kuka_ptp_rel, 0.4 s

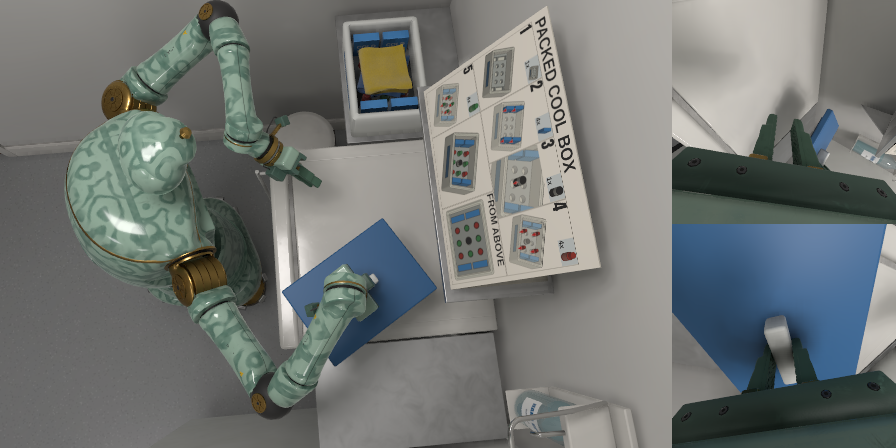R joints 158 76 -102 106 -129 143 -35, 456 -415 211, 20 3 -98, -20 98 -1, 22. L joints 132 10 -82 114 -129 78 133, 466 -135 194, 49 -57 -66, 42 -50 75, 20. Torso joints 157. Base. Camera 379 -460 1277, 9 19 -98, 91 -42 0

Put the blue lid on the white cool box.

R: GRIP(0.0)
SET_base({forward -0.3, left 7.3, turn_left 14.16})
